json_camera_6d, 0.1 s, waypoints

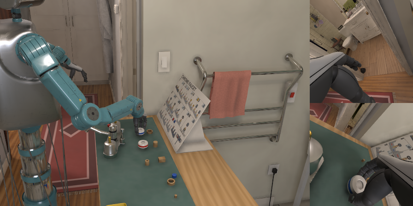R -78 143 1559, -1 92 39, 37 -36 86, 43, tips 15 15 124, 24 73 126, 6 73 125. L -479 -128 1851, -2 92 39, -71 27 -66, 96, tips 15 12 123, 21 -106 124, 4 -106 125. Base. Camera 780, 2 -92 -39
{"right": {"position": [-0.078, 0.143, 1.559], "rotation": [-0.930, -0.156, 0.332, 0.367, -0.359, 0.858], "gripper": 0.043, "thumb": [0.015, 0.015, 0.124], "index": [0.024, 0.073, 0.126], "middle": [0.006, 0.073, 0.125]}, "left": {"position": [-0.479, -0.128, 1.851], "rotation": [0.707, 0.291, -0.645, -0.707, 0.266, -0.655], "gripper": 0.096, "thumb": [0.015, 0.012, 0.123], "index": [0.021, -0.106, 0.124], "middle": [0.004, -0.106, 0.125]}, "base": [0.000, 0.000, 0.000]}

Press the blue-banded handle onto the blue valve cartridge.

{"right": {"position": [-0.088, 0.128, 1.542], "rotation": [-0.930, -0.156, 0.332, 0.367, -0.359, 0.858], "gripper": 0.027, "thumb": [0.016, 0.027, 0.123], "index": [0.023, 0.070, 0.125], "middle": [0.006, 0.068, 0.124]}, "left": {"position": [-0.479, -0.128, 1.851], "rotation": [0.707, 0.291, -0.645, -0.707, 0.266, -0.655], "gripper": 0.096, "thumb": [0.015, 0.012, 0.123], "index": [0.021, -0.106, 0.124], "middle": [0.004, -0.106, 0.125]}, "base": [0.000, 0.000, 0.000]}
